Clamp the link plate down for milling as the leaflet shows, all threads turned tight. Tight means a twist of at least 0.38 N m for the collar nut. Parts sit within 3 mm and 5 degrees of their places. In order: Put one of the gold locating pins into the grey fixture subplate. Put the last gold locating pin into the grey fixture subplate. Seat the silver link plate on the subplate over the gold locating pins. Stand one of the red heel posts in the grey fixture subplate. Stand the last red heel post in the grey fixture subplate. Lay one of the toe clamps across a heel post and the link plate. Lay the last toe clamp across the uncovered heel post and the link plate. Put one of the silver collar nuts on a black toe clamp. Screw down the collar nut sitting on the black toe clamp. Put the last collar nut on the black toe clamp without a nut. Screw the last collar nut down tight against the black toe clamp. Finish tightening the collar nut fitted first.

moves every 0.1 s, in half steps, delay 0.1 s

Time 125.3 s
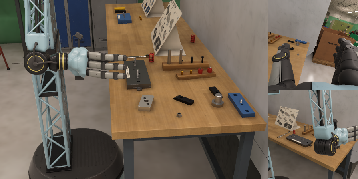C527 R481610524599507513514479403152t500408676i530590678m500590678r470590678e420497554

hold
Ri500503499r500503499
Ri500513494r500513494
Ri500520490r500520490
Ri500528482r500528482
Ri500522485r500522485
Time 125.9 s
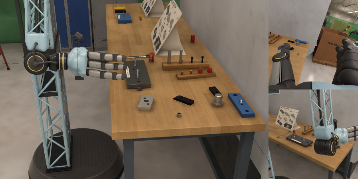C527 R481610524599507513514479403152t500408676i530609669m500590678r470609669e420497554

Ri500515489r500515489
Ri500508494r500508494
hold
hold
R500498500t500504500m500497500
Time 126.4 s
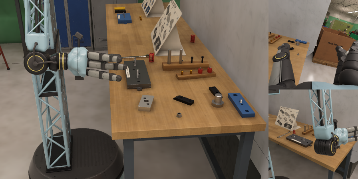C527 R481610524599507513514479403152t500407676i530624658m500590678r470624658e420497554

R500496500t500507500m500493500
Rt500510500m500490500
Rt500511500m500489500
Rt500510499m500490499
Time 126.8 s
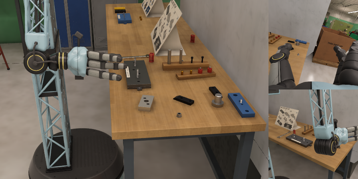C527 R481610524599507513514479403139t500417676i530624658m500580679r470624658e420496554

Rt500508499m500490499
Rt500507499m500489499
Rt500506500m500489500
Rt500507500m500489500
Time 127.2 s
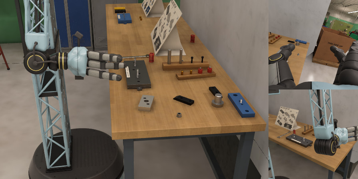C527 R481610524599507513514479403117t500426676i530624658m500567678r470624658e420496554

Rt500507500m500489500
Rt500508500m500488500 B496500496
Rt500509500m500488500 B483500484
Rt500509500m500488500 B467501468
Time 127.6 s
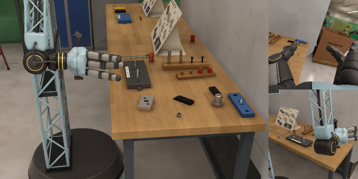C527 R478610523599507511513479403095t500434676i530624658m500553678r470624658e416496554

R487498499t500509500m500488500 B455502455
R486498498t500509500m500488500 B451502451
R498498501t500509500m500488500 B456502457
Rt500509500m500488500 B468501470
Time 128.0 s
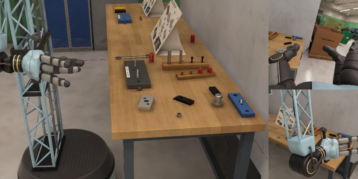C527 R436609513600506498500479402072t500444676i530624658m500539678r470624658e380496551

Rt500510500m500488500 B485500486
R510500502t500511500m500488500
Rt500512500m500496500
Rt500512500m500496500
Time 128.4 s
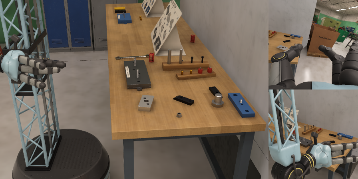C527 R430610512600507496497479402048t500455676i530624658m500526678r470624658e374496551

Rt500512500m500497500
Rt500512500
Rt500513500
Rt500504499i500501499m500494499r500501499
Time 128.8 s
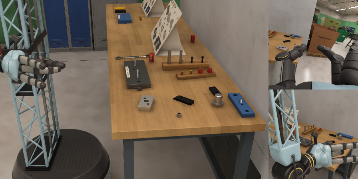C527 R429609511600507496497479402032t500468676i530624658m500524678r470624658e374496551

Rt500512496i500498502m500479493r500498502
Rt500502500i500501499m500501501r500501499
Rt500504499m500498499
R501502501t500499502m500512504
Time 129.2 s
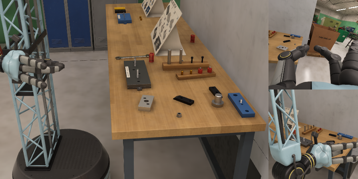C527 R429609511600507496497479402019t500474675i530623659m500517677r470623659e374496551

R500508500t500500501i500503497r500503497e500508500
R500518500e500518500
R500528500m500502500e500528500
R500536500e500538500
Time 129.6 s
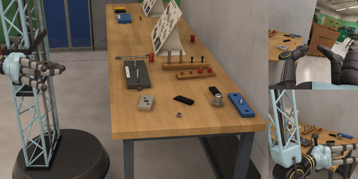C527 R429613511600507496497479402026t500474676i530622659m500523678r470622659e374500551

R499546501e500546500
R500554503e500554500
R501552501e500552500
R500548500e500548500
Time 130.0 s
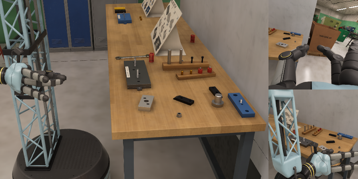C527 R429624512600507496497479402025t500474676i530622659m500523678r470622659e374510551

R500546500e500546500
R500546500e500546500
R500546500e500546500
R500542500e500542500
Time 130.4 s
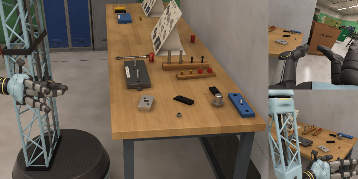C527 R429634511600507496497479402025t500474676i530622659m500523678r470622659e374520551

R501538501e500540500
R501540501e500542500
R499546501e500546500
R499546501e500546500
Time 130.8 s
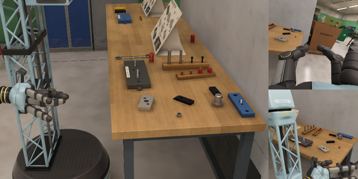C527 R429642512600507496497479402025t500474676i530622659m500523678r470622659e374529551

R500546500e500546500
R501544501e500546500
R500544500e500544500
R500542500e500542500
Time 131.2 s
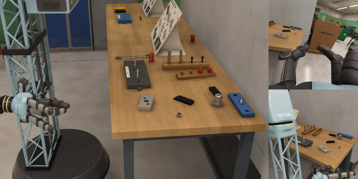C527 R429652512600507496497479402025t500474676i530622659m500523678r470622659e374539551

R500540500e500542500
R501542501e500542500
R500542500e500542500
R500542500e500542500
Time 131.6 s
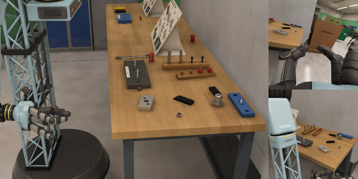C527 R429661511600507496497479402025t500474676i530622659m500523678r470622659e374547551

R499542501e500542500
R500540503e500540500
R500532500e500534500
R500524500e501526501
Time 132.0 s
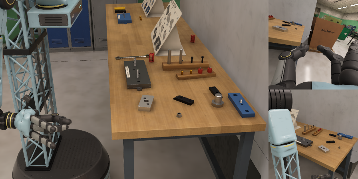C527 R429669512600507496497479402025t500474676i530622659m500523678r470622659e374556551

R500514500e499516501
hold
hold
hold
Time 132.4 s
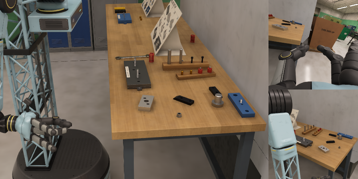C527 R429670512600507496497479402025t500474676i530622659m500523678r470622659e374557551

hold
hold
R512490513
R526482528
R545478548500500503500
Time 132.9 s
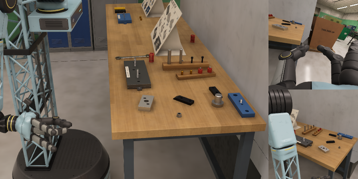C527 R431669513600507496497479402026t500474676i530622659m500523678r470622659e375554552

R561482564503500506500
R572484575503500509500
R574486581504500510500
R576488583504500510500
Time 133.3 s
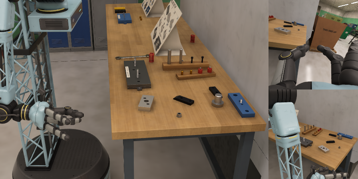C527 R443666527599511495497480402026t500474676i530622659m500523678r470622659e384544553

R577490581504500510500e546456511
R579490583504500510500
R577490581504500510500
R579492583504500510500
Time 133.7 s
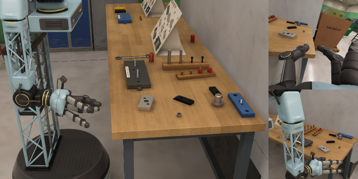C527 R459664544598518494497483402026t500474676i530622659m500523678r470622659e394535555

R577494581504500510500
R576494583504500510500
R579492583504500510500
R579494583504500510500
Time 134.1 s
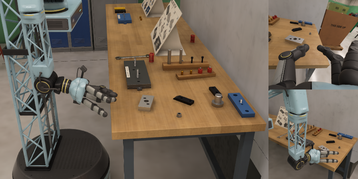C527 R475663561597525494498485401026t500474676i530622659m500523678r470622659e407529559

R577494581504500510500
R576496583503502511500
R577496581503502511500
R579496583504502510500
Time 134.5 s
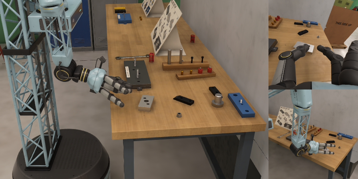C527 R492662578594532493497488401026t500474676i530622659m500523678r470622659e421525563

R577496581503502509500
R576496583503502509500
R579496583504502510500
R579496583504502510500
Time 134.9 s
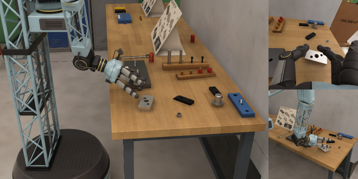C527 R508661595592539493497490401026t500474676i530622659m500523678r470622659e437523570

R579498583503502511500
R577498581503502511500
R579498583504502510500
R577498584503502509500
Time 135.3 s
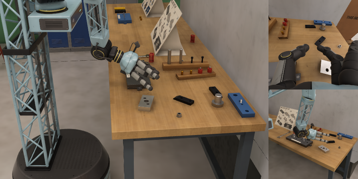C527 R524661612589546493496492400026t500474676i530622659m500523678r470622659e454521580

R577500581501502510500
R577500581503502511500
R579498583504502510500
R579500583503504509500
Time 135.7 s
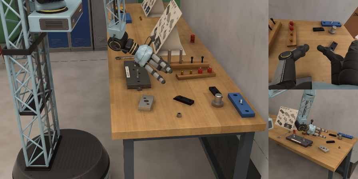C527 R540661629585552493495494400026t500474676i530622659m500523678r470622659e469518594

R577502581501504510500
R576504583503502511500
R576504583504502510500
R572508575503502509500
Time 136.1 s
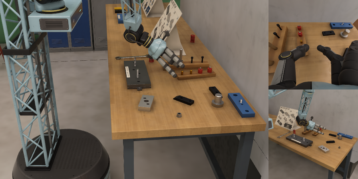C527 R556662647581558492493496400026t500474676i530622659m500523678r470622659e482517610

R565510568
R545514548500500503500
R526516528
R510512510
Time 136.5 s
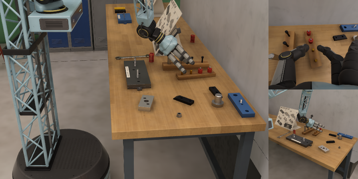C527 R568665659579561492492496400026t500474676i530622659m500523678r470622659e490520619

R503504503
R500500500
hold
hold
R502516493500502500500
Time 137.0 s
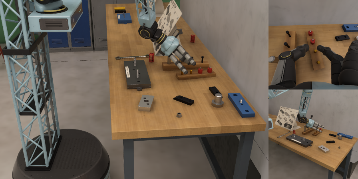C527 R569666660579561492492496400026t500474676i530622659m500523678r470622659e490520619

R503532486
R506546483
R506548483t500502500i500502498m500499500r500502498
R500540492t500505500m500496500
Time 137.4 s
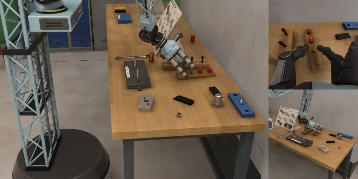C527 R570673657579561491492496400025t500474676i530622659m500523678r470622659e493528617

R500528497
Rt500505500i500503497m500496500r500503497
R500504500t500505500m500495500
R500500500t500505500
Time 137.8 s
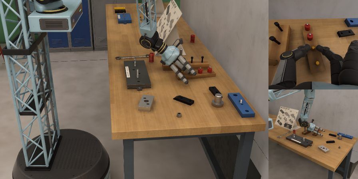C527 R570678657579560491492496400017t500479676i530621660m500519678r470621660e494532616

Rt500505500m500495500
Rt500505500m500495500
Rt500501500m500499500
Rt500511495i500502498m500483492r500502498
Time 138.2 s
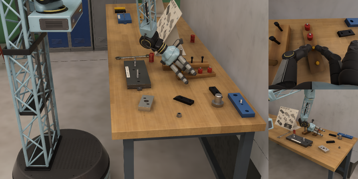C527 R570678656579560491491496400009t500483676i530621660m500516679r470621660e494532616

Rt500522489i500498501m500466481r500498501
R500498500t500530482i500495504m500455470r500495504
R500486500i500493505m500456472r500493505
R500472500t500529484i500495504r500495504
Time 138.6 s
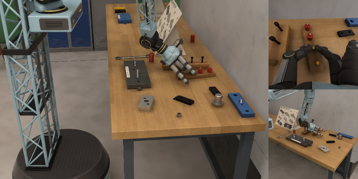C527 R570678656579561491492497400005t500486675i530614666m500514677r470614666e494531616

R497456500500502500500i500497502m500456472r500497502
R490444501500506503500i500499500r500499500
R472432502503516506500
R449426504504528510500
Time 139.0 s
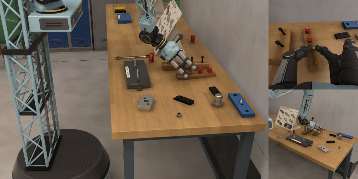C527 R568668656578561489488497401004t500486674i530606672m500514677r470606672e490519619

R425434505504536510500
R411448508503538511500
R401464506501540510500
R397474504500542508500
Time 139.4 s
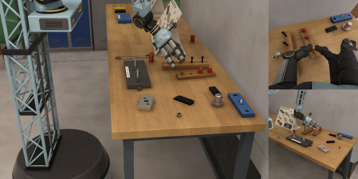C527 R552656657569567473465498406004t500486674i530603674m500514677r470603674e485504629

R395484506498542504500
R395492506497542503500e516500537
R394502504494542500500
R394512504493542498500
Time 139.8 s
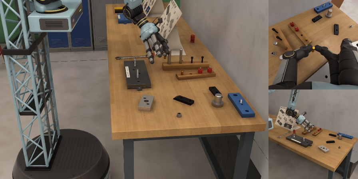C527 R530653658557569455440497420004t500486674i530603674m500514677r470603674e487503637

R395524506492540497500
R401536506490540496500
R415552504490538493500
R433562505490534493500
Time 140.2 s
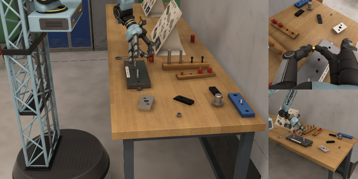C527 R509658658544565437420496440004t500486674i530602674m500514677r470603674e499517646

R459558503493522496500e550594527
R480546502496512498500e532568511
R493526498
hold
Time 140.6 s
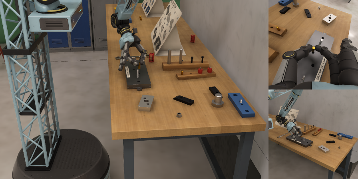C527 R501669658536561429412497452004t500486674i530602674m500514677r470603674e506531650

R499502501
hold
hold
hold
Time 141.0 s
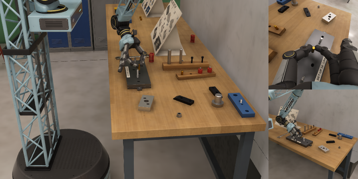C527 R501669658536561429412497452004t500486674i530602674m500514677r470603674e507531650

R500508497500500503500
R502518496
R502520496498500504500
R501516499500500503500
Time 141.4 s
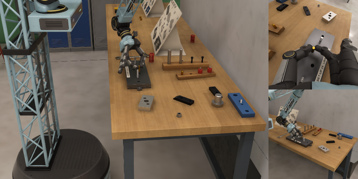C527 R501672658535561429412495452004t500486674i530602674m500514677r470603674e507534650

R501514499
R500512500
R500508500
hold
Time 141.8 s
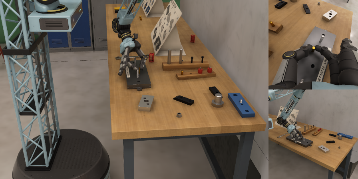C527 R502674658535561429412494452004t500486674i530602674m500514677r470603674e508536650

hold
R500498500
R500494500
R500488500
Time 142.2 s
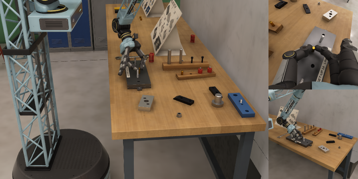C527 R502674658535561429412494452004t500486674i530602674m500514677r470603674e508535650

R499482501
R499482501
R500484500
hold
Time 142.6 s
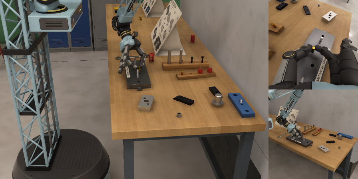C527 R502671658535561429412494452004t500486674i530602674m500514677r470603674e507532650

hold
hold
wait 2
R501510499
R501520499499500501500
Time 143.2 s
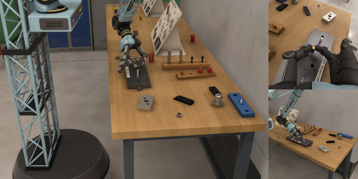C527 R502670658535561429412494452004t500486674i530602674m500514677r470603674e507532650

R501522499
R500516500t500528485i500505497m500455471r500505497
hold
hold
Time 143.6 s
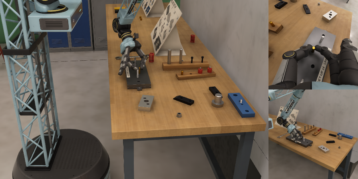C527 R502674658534561429412494452004t500486674i530604673m500514677r470604673e508535651

hold
R499512499
R499520499
R501522499
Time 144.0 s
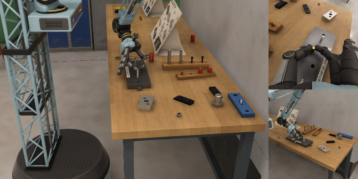C527 R502675658534561429412494452004t500486674i530607671m500514677r470607671e509537651

R500522497
R500522497
R500522497e504522490
R500520497
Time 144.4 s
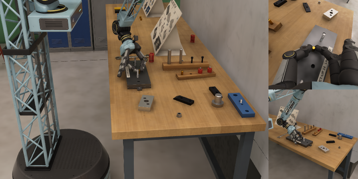C527 R502677658535561428412494452004t500486674i530607671m500514677r470607671e509539651

hold
hold
hold
hold
R500508497t500515494m500475489
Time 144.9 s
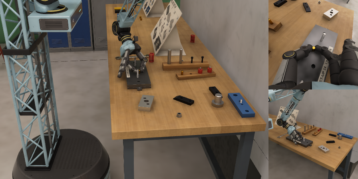C527 R502678658535560428412494452004t500486674i530607671m500514677r470607671e509540651

R499500499t500501500m500499500
R499500499t500499500m500500501
R500500497m500500499
Rt500500499m500500499
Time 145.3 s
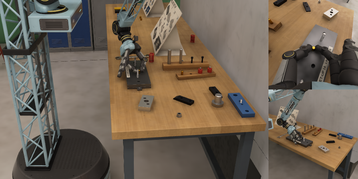C527 R502677658534561429412494452009t500484675i530607671m500516678r470607671e509539650

R499496499t500500499m500500499
R500480500t500496500i500501499m500504500r500501499
R506462500501496501500t500497500i500506496m500502500r500506496
R523446498504488502500t500493500i500508495m500505500r500508495
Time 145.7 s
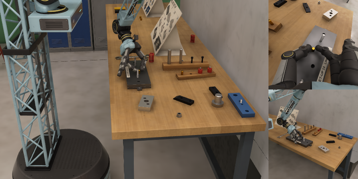C527 R502673658535562429413493451013t500481675i530606671m500518677r470606671e507534650

R545440495506478503500t500494501i500514490m500505501r500514490
R569444495506470503500t500494501i500510492r500510492
R585454494507466502500i500505496r500505496e450420462
R595468492507464502500i500505496r500505496e454438458
